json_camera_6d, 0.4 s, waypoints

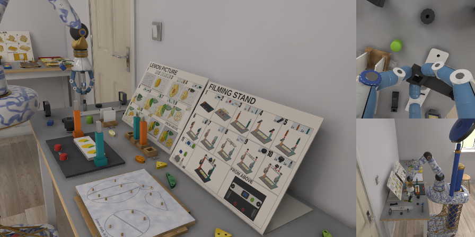R -419 -125 1317, -3 94 34, -35 -33 88, 19, tips 0 -14 145, 17 8 146, -17 8 146. Base. Camera 476, 4 -94 -33
{"arm": {"position": [-0.419, -0.125, 1.317], "rotation": [-0.937, 0.088, -0.338, -0.348, -0.331, 0.877], "gripper": 0.019, "thumb": [0.000, -0.014, 0.145], "index": [0.017, 0.008, 0.146], "middle": [-0.017, 0.008, 0.146]}, "base": [0.000, 0.000, 0.000]}

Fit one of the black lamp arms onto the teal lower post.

{"arm": {"position": [-0.395, -0.116, 1.261], "rotation": [-0.946, -0.137, 0.294, 0.322, -0.309, 0.895], "gripper": 0.004, "thumb": [0.000, 0.000, 0.138], "index": [-0.007, -0.002, 0.132], "middle": [0.006, -0.003, 0.132]}, "base": [0.000, 0.000, 0.000]}
